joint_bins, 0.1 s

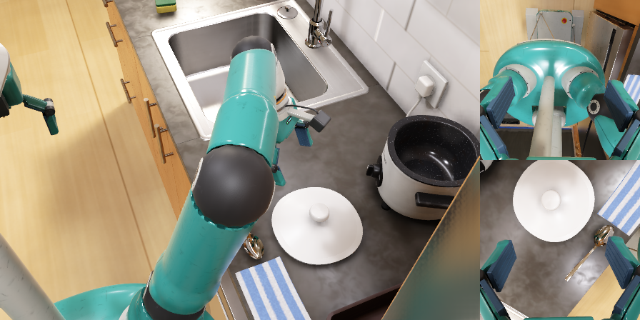R joints 29 -16 112 -38 84 -57, 195 -476 201, -29 -25 -93, -59 81 -3, 96. L joints -57 22 69 -11 106 55, 302 -38 344, 0 0 -100, 0 -100 0, 96. Torso joints 542. Camera -293 -171 906, 59 -24 -77, -38 -93 0

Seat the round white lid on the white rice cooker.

139 131 139 116 111 118 255 128 128 128 128 128 128 255 128
